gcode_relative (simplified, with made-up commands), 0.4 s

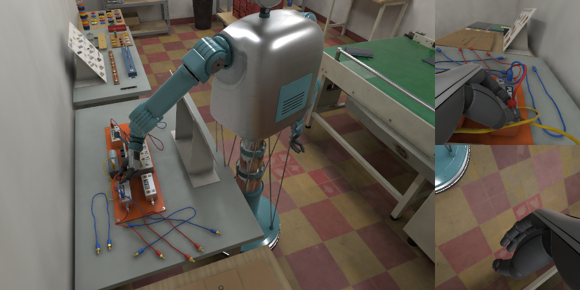R -22 -416 603, -68 -22 -70, 73 -11 -67, 25, tips 15 27 124, 21 67 125, 4 67 126. L 181 595 863, 0 75 -66, 100 -1 -1, 0, tips 17 -36 124, 16 -56 126, 7 -45 62. Base. Camera -698 800 1795, 57 -48 -67, -63 -78 2

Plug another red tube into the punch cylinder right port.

T1 G91 G1 X0.0 Y0.0 Z0.0 A0.0 B0.0 C0.0 S25.3
T2 G91 G1 X-0.3 Y1.2 Z2.3
